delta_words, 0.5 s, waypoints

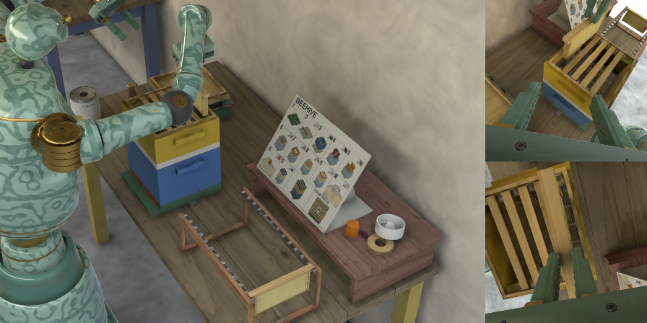R -150 1264 1934, -9 99 14, 88 1 48, 16. L -350 1206 2092, 67 65 -38, -49 0 -87, 62. Base. Camera 1664, 0 64 77, 100 0 0

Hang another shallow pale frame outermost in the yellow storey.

R left 6 away 16 ccw 2 close 16 L up 1 near 1 tipaway 0 B500500500
